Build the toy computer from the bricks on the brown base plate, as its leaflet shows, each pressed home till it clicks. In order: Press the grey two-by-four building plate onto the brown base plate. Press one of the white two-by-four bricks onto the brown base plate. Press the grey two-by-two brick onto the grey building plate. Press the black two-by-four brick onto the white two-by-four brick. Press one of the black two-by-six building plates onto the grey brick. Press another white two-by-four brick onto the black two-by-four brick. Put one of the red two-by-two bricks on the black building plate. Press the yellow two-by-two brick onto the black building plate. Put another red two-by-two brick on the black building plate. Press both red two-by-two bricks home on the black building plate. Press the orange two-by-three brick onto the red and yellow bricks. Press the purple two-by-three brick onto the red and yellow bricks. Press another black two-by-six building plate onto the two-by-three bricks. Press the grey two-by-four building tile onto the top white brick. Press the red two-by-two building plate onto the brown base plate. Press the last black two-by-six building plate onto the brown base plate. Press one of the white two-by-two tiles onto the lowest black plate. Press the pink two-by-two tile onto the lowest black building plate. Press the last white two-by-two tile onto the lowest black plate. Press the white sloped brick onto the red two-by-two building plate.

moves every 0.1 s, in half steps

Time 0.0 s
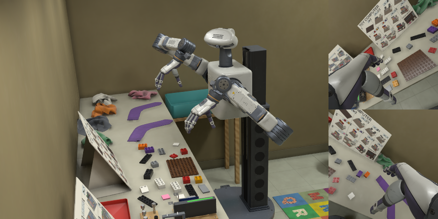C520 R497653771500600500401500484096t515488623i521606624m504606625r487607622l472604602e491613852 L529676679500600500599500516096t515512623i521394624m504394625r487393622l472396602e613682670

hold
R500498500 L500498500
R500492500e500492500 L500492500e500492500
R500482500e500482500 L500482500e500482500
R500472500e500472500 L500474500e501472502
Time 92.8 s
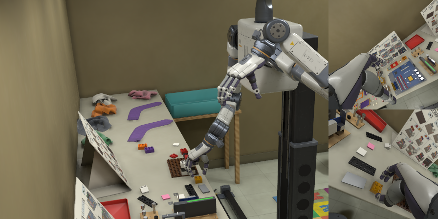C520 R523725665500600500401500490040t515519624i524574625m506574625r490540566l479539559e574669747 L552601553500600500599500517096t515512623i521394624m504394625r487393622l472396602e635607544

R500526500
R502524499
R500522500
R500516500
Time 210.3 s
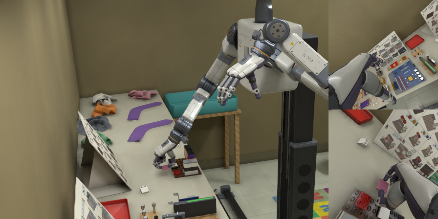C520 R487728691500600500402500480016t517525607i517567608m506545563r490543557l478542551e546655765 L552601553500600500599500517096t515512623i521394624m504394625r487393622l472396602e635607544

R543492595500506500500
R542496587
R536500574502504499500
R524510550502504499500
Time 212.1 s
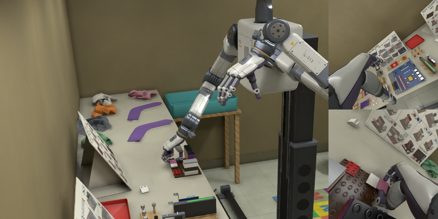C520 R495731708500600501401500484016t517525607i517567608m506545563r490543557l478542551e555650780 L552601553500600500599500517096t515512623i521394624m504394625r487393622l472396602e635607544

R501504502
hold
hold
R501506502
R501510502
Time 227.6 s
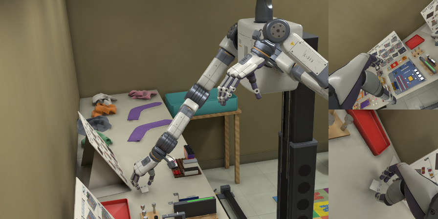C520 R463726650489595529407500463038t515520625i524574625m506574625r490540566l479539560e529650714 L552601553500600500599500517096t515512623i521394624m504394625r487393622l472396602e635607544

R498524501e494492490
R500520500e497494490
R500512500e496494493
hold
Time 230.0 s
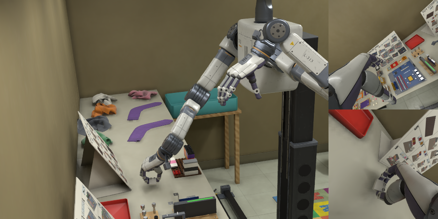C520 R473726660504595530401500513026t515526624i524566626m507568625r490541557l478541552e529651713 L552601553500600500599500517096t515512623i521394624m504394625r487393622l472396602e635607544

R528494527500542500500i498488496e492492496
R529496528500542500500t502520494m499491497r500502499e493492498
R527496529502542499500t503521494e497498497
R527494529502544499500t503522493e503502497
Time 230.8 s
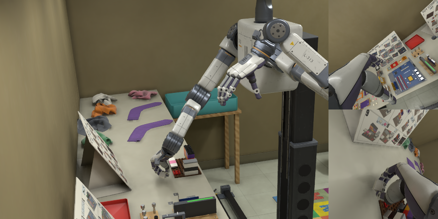C520 R485724671520595523424500565026t515526624i524566626m506567625r490543556l478541551e530652714 L552601553500600500599500517096t515512623i521394624m504394625r487393622l472396602e635607544

R529494531502544499500t503524493
R530496530502542499500
R530496530502542499500
R529496528500542500500t503523493i498487496
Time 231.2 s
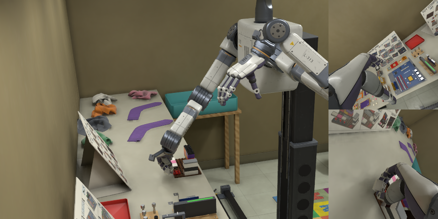C520 R491723676526595517446500584026t515526624i524566626m506567625r490543556l478541551e533654715 L552601553500600500599500517096t515512623i521394624m504394625r487393622l472396602e635607544

R529496528500542500500
R526496528500540500500t503522494m499491497e497500521
R528498527500538500500e467480533
R526500528500538500500t503521494e455472540
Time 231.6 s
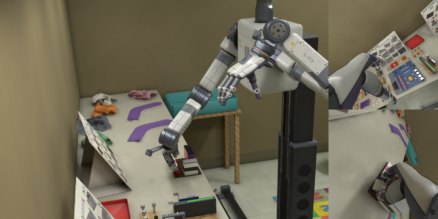C520 R497722681529595509471500596026t515525624i524566626m506567625r490543556l478541551e532654720 L552601553500600500599500517096t515512623i521394624m504394625r487393622l472396602e635607544

R525506526502532499500e466478531
R517512517500522497500
R508516509
hold
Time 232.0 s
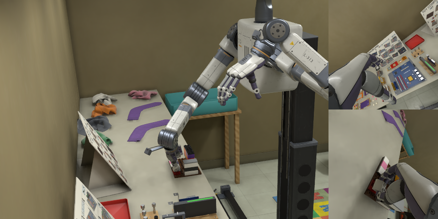C520 R500725684531595505484500599026t515525624i524566626m506567625r490543556l478541551e528652724 L552601553500600500599500517096t515512623i521394624m504394625r487393622l472396602e635607544

R500504500500500500500
hold
hold
R500506500500502500500
R500510500
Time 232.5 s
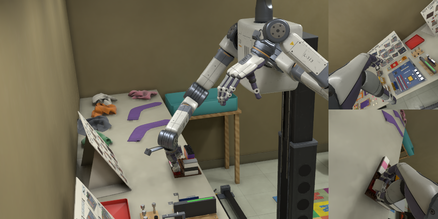C520 R500725684531595505484500599026t515525624i524566626m506567625r490543556l478541551e528652723 L552601553500600500599500517096t515512623i521394624m504394625r487393622l472396602e635607544

R500512500500502500500
R500510500
Rt501521494i499488497
hold
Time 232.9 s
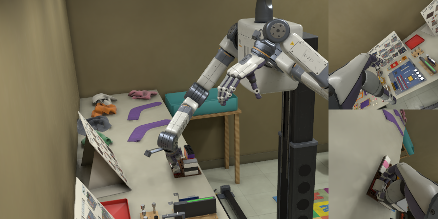C520 R500727684531595505485500599026t515525624i524566626m506567625r490543556l478541551e529652722 L552601553500600500599500517096t515512623i521394624m504394625r487393622l472396602e635607544

hold
R500506500
R501510502
R501512502
R501512502
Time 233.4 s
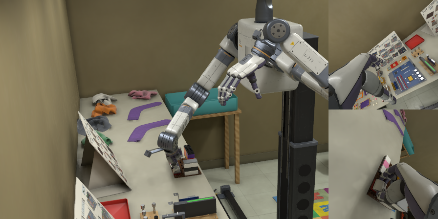C520 R500727684530595505485500599026t514526624i524566626m505567625r490543556l478541551e529652722 L552601553500600500599500517096t515512623i521394624m504394625r487393622l472396602e635607544

R501512502
R501512502
R501512502
hold
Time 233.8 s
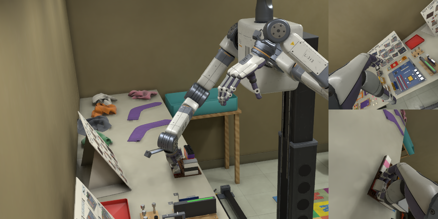C520 R500728684530595505485500599026t514525624i524566626m505567625r490543556l478541551e529652722 L552601553500600500599500517096t515512623i521394624m504394625r487393622l472396602e635607544

R503514503
hold
hold
hold
R501506502t501511498i499494499m500496499
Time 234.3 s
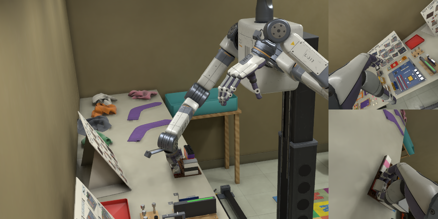C520 R500728684530595505485500599026t514525624i524566626m505567625r490543556l478541551e529652722 L552601553500600500599500517096t515512623i521394624m504394625r487393622l472396602e635607544

R500502500t500501500i500499500m500499500
R500502500t500498500i500502500m500502500
R500500500t500496500i500504500m500504500
R500490500t500491500i500512500m500510500r500499502l500499501
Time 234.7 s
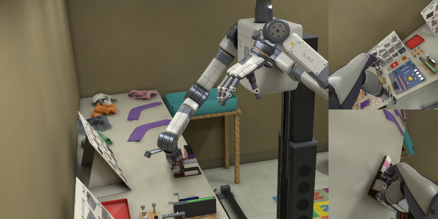C520 R499728684531595505485500599033t514522625i524569626m505570625r490543556l478541551e529652722 L552601553500600500599500517096t515512623i521394624m504394625r487393622l472396602e635607544

R498478501500498500500i500511499r500497503l501497503
R495462504495488504500t501496500i500506499m501506500r500498506l501498505
R491454508492476506500r500499504l500499503e480486554
R486450514489466509500m501500500l500500502e469474565
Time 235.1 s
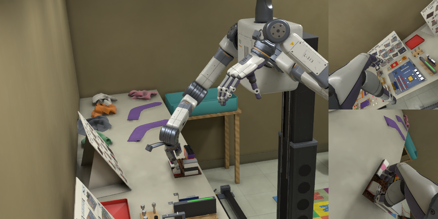C520 R498720685527596505475503597047t515516625i524578625m506578625r490540561l478539555e527651728 L552601553500600500599500517096t515512623i521394624m504394625r487393622l472396602e635607544

R484452519489464509500r500500502l500500502e470470564
R483452520491462511500
R481454518491462511500r500500502
R480452520492462512500r500500502l501500502
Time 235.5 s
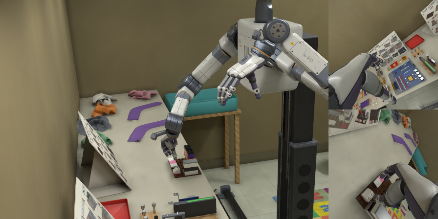C520 R494711689519598504451506587047t515516625i524578625m507577625r490540564l478539557e522646740 L552601553500600500599500517096t515512623i521394624m504394625r487393622l472396602e635607544

R480452520492464512500r500500502
R480452520492464515500r500500502
R480454520492464515500l500500501
R483454520494466515500
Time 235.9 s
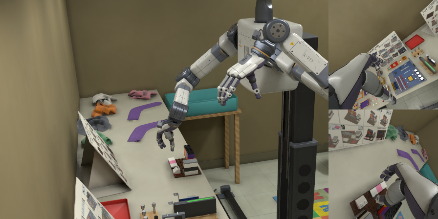C520 R490702692508600502430504572047t515516625i524578625m507577625r490540566l479539559e520640752 L552601553500600500599500517096t515512623i521394624m504394625r487393622l472396602e635607544

R481454518494468515500e489460556
R483458517495474512500
R484466516496480508500
R491478511500488506500
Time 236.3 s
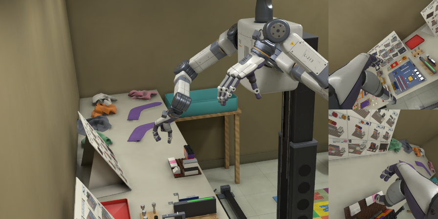C520 R486694696500600500419500559047t515516625i524578625m507577625r490540566l479539559e519633761 L552601553500600500599500517096t515512623i521394624m504394625r487393622l472396602e635607544

hold
hold
hold
hold
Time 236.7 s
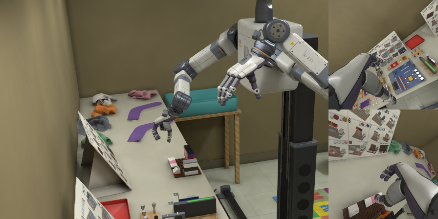C520 R486693696500600500419500558047t515516625i524578625m507577625r490540566l479539559e519633762 L552601553500600500599500517096t515512623i521394624m504394625r487393622l472396602e635607544

hold
hold
hold
hold
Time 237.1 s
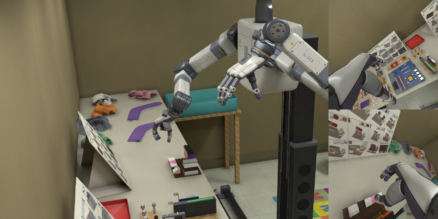C520 R486693696500600500419500558047t515516625i524578625m507577625r490540566l479539559e519633762 L552601553500600500599500517096t515512623i521394624m504394625r487393622l472396602e635607544

done
